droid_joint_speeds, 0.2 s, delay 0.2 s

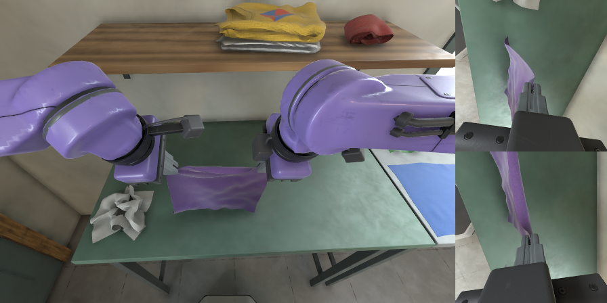R joints 151 42 69 129 -37 -84 11, 371 -73 208, 37 13 -92, 93 2 37, 2. L joints 148 53 72 134 88 91 -40, 366 115 208, 37 -13 -92, 93 3 37, 2. Torso joints 604. Base. Head 0 48. Camera 129 0 519, 67 0 -74, 0 -100 0

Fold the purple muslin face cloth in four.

[-0.25, -0.08, -0.13, -0.09, -0.37, 0.19, -0.06, 0.98, -0.18, -0.07, -0.21, -0.08, -0.19, -0.26, 0.07, 0.99, -0.002, 0.000, 0.000, 0.00, 0.00, 0.00]
